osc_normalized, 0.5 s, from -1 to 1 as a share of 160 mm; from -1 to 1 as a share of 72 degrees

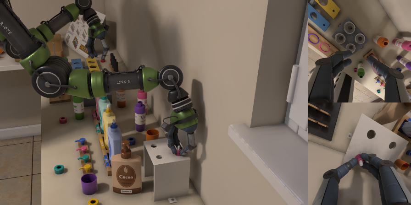R 621 -410 163, -5 10 -99, -49 87 11, 6, tips 0 -13 146, 12 11 147, -12 10 147. L 474 305 241, 0 0 -100, 64 -77 0, 37, tips 0 27 145, 12 -26 146, -12 -26 146. Base. Camera 280 -1305 812, 25 86 -45, 96 -27 0

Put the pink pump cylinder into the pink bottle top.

[0.000, 0.000, 0.000, 0.000, 0.000, 0.000, 1.00, 0.000, 0.063, -0.021, 0.000, -0.032, -0.014, 0.000, -0.022, -0.015, 0.000, 0.000, 0.000, 0.000, 0.000, 0.000, 0.41, 0.000, 0.000, 0.000, 0.000, 0.000, 0.000, 0.000, 0.000, 0.000, 0.000, 0.000, 0.000]
